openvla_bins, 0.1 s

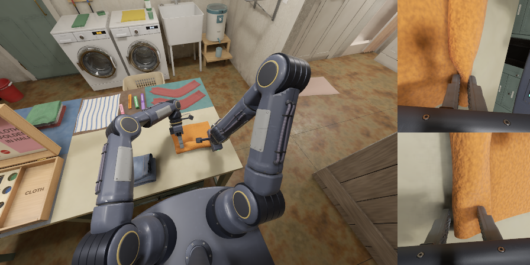R 72 63 820, -9 27 96, -27 -93 24, 41. L -96 74 804, 20 96 20, 20 16 -97, 11. Base. Head -16 56. Camera 1556, 0 -56 -83

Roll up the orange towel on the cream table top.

128 127 127 127 128 128 94 128 128 128 128 128 128 21 128 128 128 128 128
